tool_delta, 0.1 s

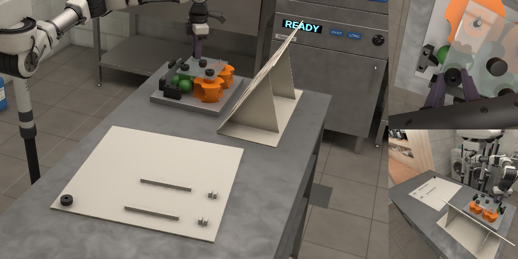R 45 756 1775, 0 100 0, 26 0 -97, 27. Base. Camera 1760, 3 52 86, 100 -5 0

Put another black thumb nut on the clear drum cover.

R501501501500500559473 B500500500
